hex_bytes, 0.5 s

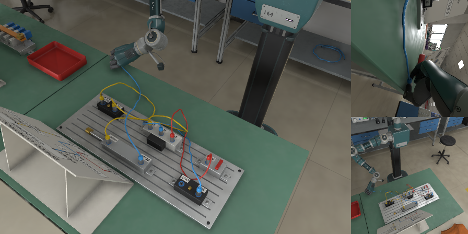R -227 780 984, -54 65 53, -71 -2 -71, 5, tips 17 32 106, 18 60 108, 6 43 74, -10 40 66, -22 39 59. Base. Camera 782, 2 75 66, 100 -3 0

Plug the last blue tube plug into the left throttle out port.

800800800800800800FFF81B8FD75E82C71F7528018007E28018027E180C7FF7EA800800800
